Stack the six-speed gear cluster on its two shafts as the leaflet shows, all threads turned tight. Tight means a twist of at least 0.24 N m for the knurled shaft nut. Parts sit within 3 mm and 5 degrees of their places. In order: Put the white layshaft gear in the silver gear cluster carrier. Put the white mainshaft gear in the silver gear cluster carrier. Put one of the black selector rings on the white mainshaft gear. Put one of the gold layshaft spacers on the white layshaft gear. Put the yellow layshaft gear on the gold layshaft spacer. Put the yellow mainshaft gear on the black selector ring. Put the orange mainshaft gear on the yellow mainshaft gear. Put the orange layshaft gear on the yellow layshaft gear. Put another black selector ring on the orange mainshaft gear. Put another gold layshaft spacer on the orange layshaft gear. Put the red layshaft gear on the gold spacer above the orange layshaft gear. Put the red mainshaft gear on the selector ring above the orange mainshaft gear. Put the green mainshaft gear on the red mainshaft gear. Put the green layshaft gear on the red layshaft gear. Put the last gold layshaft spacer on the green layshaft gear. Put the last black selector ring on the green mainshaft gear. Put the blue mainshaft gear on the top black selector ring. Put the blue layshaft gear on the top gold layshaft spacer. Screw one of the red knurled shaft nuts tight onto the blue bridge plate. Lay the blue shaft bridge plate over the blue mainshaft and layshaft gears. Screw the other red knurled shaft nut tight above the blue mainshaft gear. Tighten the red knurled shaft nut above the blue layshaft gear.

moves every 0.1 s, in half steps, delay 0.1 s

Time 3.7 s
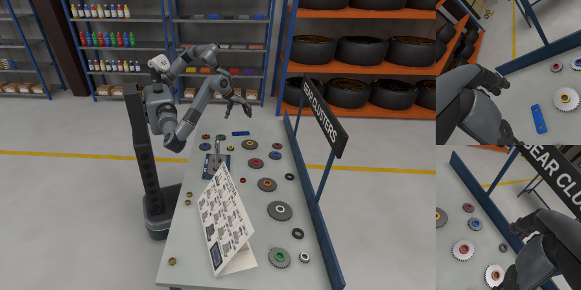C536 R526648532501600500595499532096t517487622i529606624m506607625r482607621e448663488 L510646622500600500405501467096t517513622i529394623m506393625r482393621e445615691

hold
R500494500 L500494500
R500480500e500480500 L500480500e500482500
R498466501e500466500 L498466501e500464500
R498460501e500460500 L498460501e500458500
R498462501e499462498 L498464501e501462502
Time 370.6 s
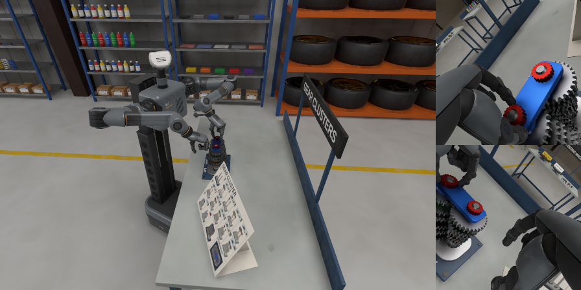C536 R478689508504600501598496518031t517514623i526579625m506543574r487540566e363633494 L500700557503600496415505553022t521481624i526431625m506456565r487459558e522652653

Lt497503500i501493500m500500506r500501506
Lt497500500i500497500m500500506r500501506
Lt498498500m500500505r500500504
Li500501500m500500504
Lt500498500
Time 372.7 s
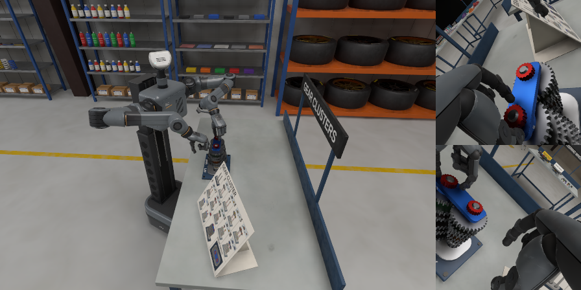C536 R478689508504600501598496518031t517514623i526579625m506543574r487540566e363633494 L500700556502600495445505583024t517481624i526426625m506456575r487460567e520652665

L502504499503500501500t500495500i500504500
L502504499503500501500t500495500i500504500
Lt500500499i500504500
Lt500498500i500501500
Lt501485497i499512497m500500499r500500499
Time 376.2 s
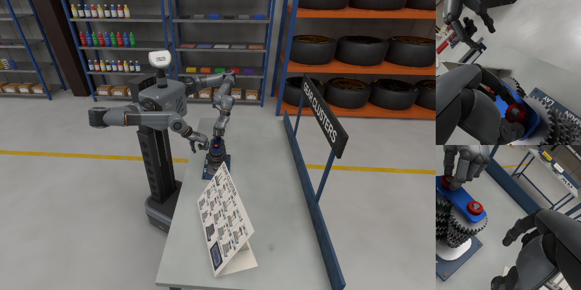C536 R478689508504600501598496518031t517514623i526579625m506543574r487540566e363633494 L501700555498600497538503592016t519476623i525432625m506455564r486458557e519648668

L502506499500524500500t499464486i497534484
hold
hold
Lt499472491i498527490
L502504499t499490498i499509498
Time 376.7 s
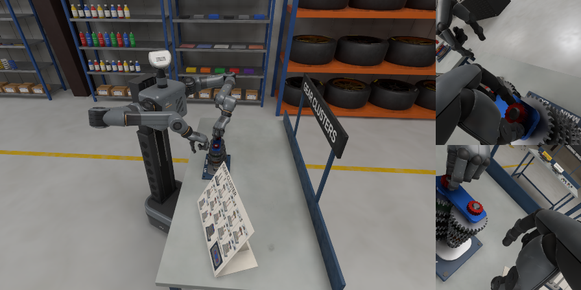C536 R478689508504600501598496518031t517514623i526579625m506543574r487540566e363633494 L501700555498600498549503587016t519476623i525432625m506455564r486458557e520649665

L502502499t500501500i500499500
L500500500t500501500i500499500
L500498500t500502500i500499500
L500494500500500500500t500502500i500499500
L500484500498486501500t499506500i500495500m500500502r500501502
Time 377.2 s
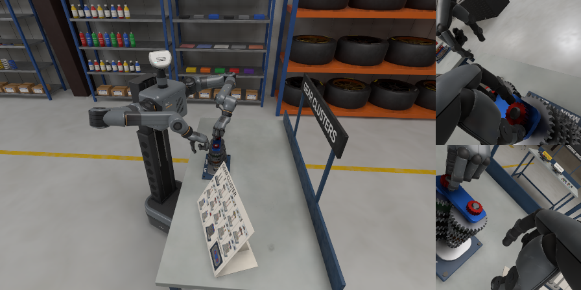C536 R478689507504600502598496518031t517514623i526579625m506543574r487540566e363633494 L501700555498600498550503587020t520479624i526429625m506455564r486458557e520650665

L498476501500470500500t498509500i501491500m500501505r500501505
L499474498500464500500t498506500i501493500m500500506r500502506
L499476491500464500500i500497500m500500506r500501506
L499484477502464499500t499500500m500500506r500501505e500478486
L497490463500464500500e503482469
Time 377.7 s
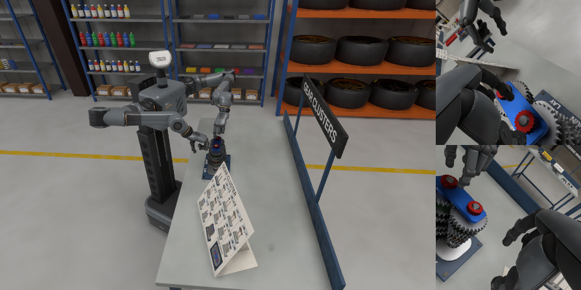C536 R478689508504600501598496518031t517514623i526579625m506543574r487540566e363633494 L501694554498600497523503597031t518486624i526421625m506456571r487460564e519645668

L494492451500464500500r500500502
L493496447500464500500m500500501
L493498447500464500500m500500501
L494502451500462500500
L496506462499462498500
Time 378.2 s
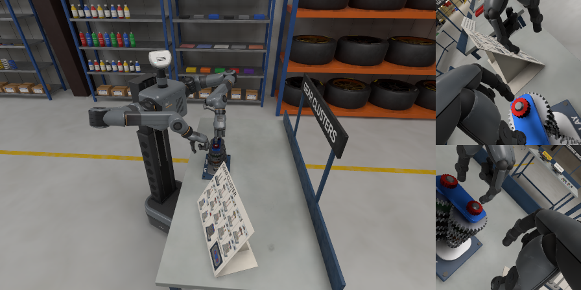C536 R478689508504600501598496518031t517514623i526579625m506543574r487540566e363633494 L500692540499600497489503599031t517486624i526422625m506456575r487460566e520643655

L497512473499464498500
L497520488499464498500
L498526497500464500500
L498526501498464501500
L500524500500466500500
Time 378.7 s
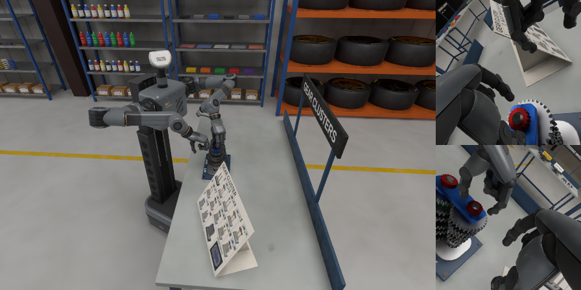C536 R478689508504600501598496518031t517514623i526579625m506543574r487540566e363633494 L499697535500600497456503590031t517486624i526422625m506456575r487460566e521646645

L500514500500480500500
hold
L498500501500498500500
L499500503e498492497
hold
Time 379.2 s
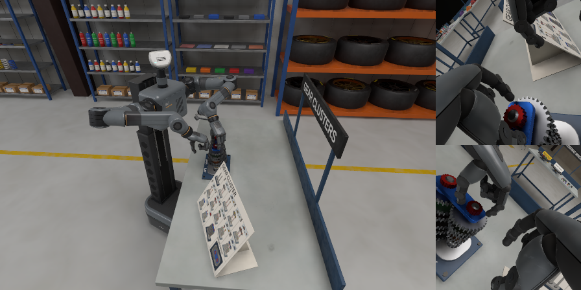C536 R478689508504600501598496518031t517514623i526579625m506543574r487540566e363633494 L499700535501600497444503583031t517486624i526422625m506456575r487460566e521648642

hold
hold
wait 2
L501500502
hold
hold
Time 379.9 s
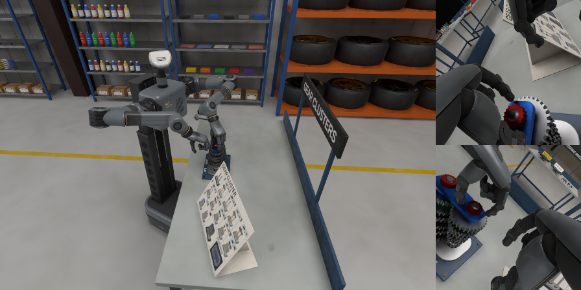C536 R478689508504600501598496518031t517514623i526579625m506543574r487540566e363633494 L499700535501600497444503583031t517486624i526422625m506456575r487460566e521647642

Lt500497500i500503500
Lt500495500i500505500
Li500505500
Lt500496500i500506500
Lt500496500i500506500
Lt500496500i500506500
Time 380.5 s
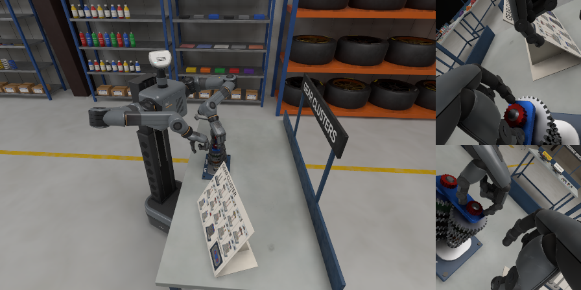C536 R478689508504600501598496518031t517514623i526579625m506543574r487540566e363633494 L499700535501600497444503583023t517481624i526427625m506456575r487460566e521647642

Lt500496500i500506500
Lt500495500i500501500
Lt500493499i499509498
Lt501479494i498522492m500500497r500500498
Lt503467488i497534485r500500497
Lt504465486i497536482m500500497
Lt506464486i497537482m500500497r500500497
Lm500500497r500500497
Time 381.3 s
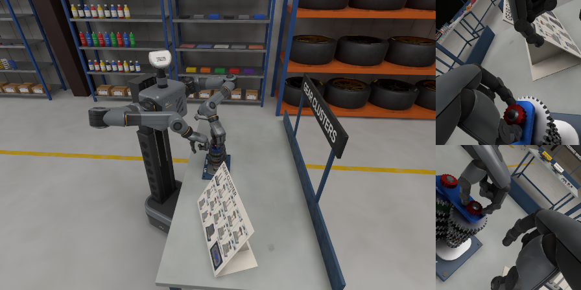C536 R478689507504600502598496518031t517514623i526579625m506543574r487540566e363633494 L499700535501600497444503583015t515476623i525433625m506456572r487460564e521647642

Lm500500497
Lm500500497r500500497
L501500502
Lt507464486m500500497r500499497
hold
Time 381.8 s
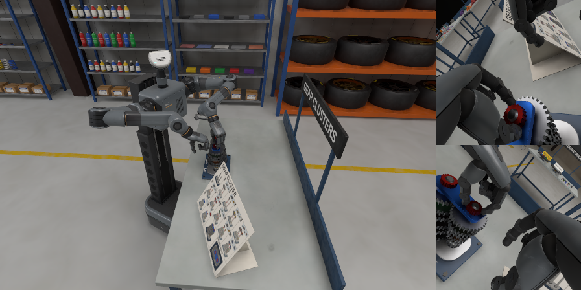C536 R478689507504600502598496518031t517514623i526579625m506543574r487540566e363633494 L499700535501600497444503583015t515476623i525433625m506456567r487460560e521647642

Lm500500497r500499498
L501502502500504500500
L503502501500518500500
L503502501500532500500m500499499r500499499
L503502501500538500500
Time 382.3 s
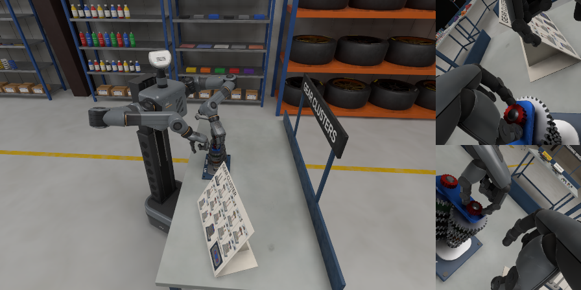C536 R478689508504600501598496518031t517514623i526579625m506543574r487540566e363633494 L499700535501600497451503587015t517476623i525433625m506456564r487459557e521647643

L502502499500540500500
L500502500500540500500
L499502498498536501500
L499502498498524501500
hold
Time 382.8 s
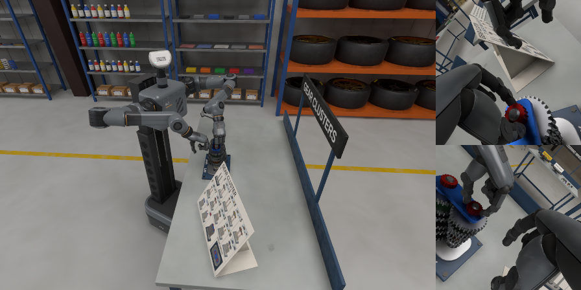C536 R478689508504600501598496518031t517514623i526579625m506543574r487540566e364633494 L500700535499600496482503598016t521477624i525433625m506455563r486458556e521647648

L498502501t499463485r500499500
hold
L498502501500506500500e499492503
L500502500500520500500
L500504500500534500500
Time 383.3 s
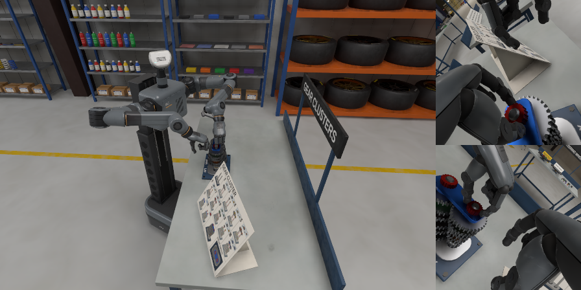C536 R478689508504600501598496518031t517514623i526579625m506543574r487540566e363633494 L500700535499600497486503599016t521476624i525432625m506455563r486457556e521646648

L500504500500540500500
L500504500500538500500t498464485i497537482
L500504500500526500500
hold
L498504501
